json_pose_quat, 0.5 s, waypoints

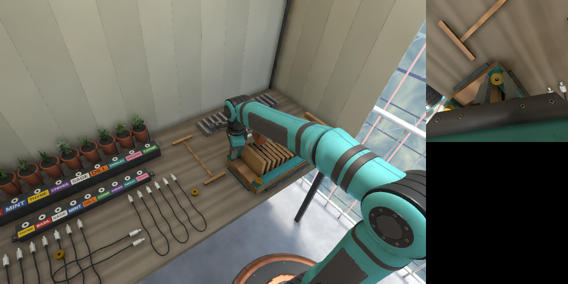R 577 57 67, 0 0 -100, 98 -19 0, 25. Base. Camera -26 397 805, 66 -27 -70, -36 -93 3
{"arm": {"position": [0.577, 0.057, 0.067], "rotation": [0.000, 0.771, 0.636, 0.002], "gripper": 0.025}, "base": [0.000, 0.000, 0.000]}

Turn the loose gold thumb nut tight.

{"arm": {"position": [0.577, 0.058, 0.067], "rotation": [0.000, 0.800, 0.600, 0.001], "gripper": 0.000}}
